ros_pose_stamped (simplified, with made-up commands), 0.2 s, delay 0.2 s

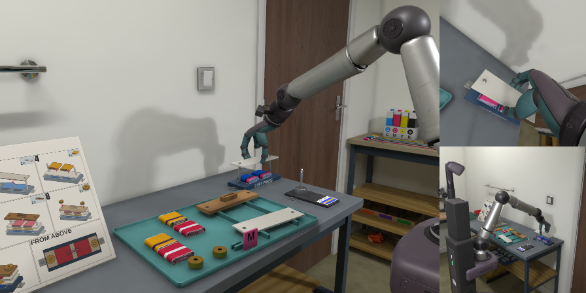R 651 -56 81, 0 0 -100, 100 0 0, 48, tips 15 15 124, 23 78 125, 6 78 125, -10 43 56, -22 41 51. Base. Camera -50 785 355, 70 -68 -21, -70 -72 0
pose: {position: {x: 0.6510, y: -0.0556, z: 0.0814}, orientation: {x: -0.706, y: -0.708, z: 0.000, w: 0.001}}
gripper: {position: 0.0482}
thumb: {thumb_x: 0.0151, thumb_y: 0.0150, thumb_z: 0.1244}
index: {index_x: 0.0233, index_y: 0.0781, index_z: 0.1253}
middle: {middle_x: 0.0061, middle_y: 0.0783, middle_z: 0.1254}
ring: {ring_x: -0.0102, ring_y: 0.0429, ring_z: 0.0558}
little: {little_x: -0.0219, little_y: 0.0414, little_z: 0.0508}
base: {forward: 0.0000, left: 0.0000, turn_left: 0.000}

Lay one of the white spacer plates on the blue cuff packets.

pose: {position: {x: 0.6509, y: -0.0553, z: 0.0478}, orientation: {x: -0.706, y: -0.708, z: 0.000, w: 0.001}}
gripper: {position: 0.0337}
thumb: {thumb_x: 0.0170, thumb_y: 0.0414, thumb_z: 0.1189}
index: {index_x: 0.0223, index_y: 0.0651, index_z: 0.1233}
middle: {middle_x: 0.0058, middle_y: 0.0653, middle_z: 0.1224}
ring: {ring_x: -0.0103, ring_y: 0.0429, ring_z: 0.0561}
little: {little_x: -0.0212, little_y: 0.0407, little_z: 0.0516}
base: {forward: 0.0001, left: 0.0000, turn_left: 0.000}
